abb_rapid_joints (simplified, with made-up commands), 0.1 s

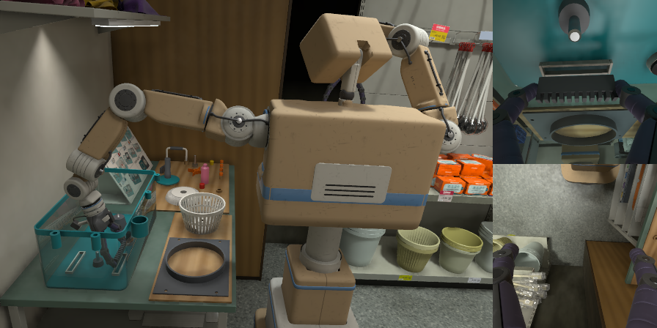R joints 155 -12 -144 65 -68 83 59, 390 -119 474, 0 0 -100, 0 100 0, 126, tips 0 -74 146, 0 74 147. L joints 150 75 99 81 30 42 -76, 4 616 52, 0 -37 -93, 100 -2 0, 84, tips 0 53 146, 0 -48 147. Torso joints 523. Base. Camera -893 325 711, 93 -7 -37, -5 -100 7
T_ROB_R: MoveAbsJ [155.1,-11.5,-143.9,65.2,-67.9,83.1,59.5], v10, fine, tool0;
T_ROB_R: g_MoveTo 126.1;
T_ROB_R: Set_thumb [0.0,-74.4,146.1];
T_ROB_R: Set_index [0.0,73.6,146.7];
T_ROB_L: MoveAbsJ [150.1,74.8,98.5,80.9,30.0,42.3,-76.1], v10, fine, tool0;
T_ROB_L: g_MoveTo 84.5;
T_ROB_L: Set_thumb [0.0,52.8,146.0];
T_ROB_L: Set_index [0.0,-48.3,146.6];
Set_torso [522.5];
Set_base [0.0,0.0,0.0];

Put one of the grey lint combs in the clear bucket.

T_ROB_L: MoveAbsJ [150.4,77.1,99.3,77.3,29.8,45.4,-75.6], v150, fine, tool0;
T_ROB_L: g_MoveTo 69.8;
T_ROB_L: Set_thumb [0.0,39.3,146.1];
T_ROB_L: Set_index [0.0,-29.3,145.6];
Set_base [-0.2,0.2,0.0];
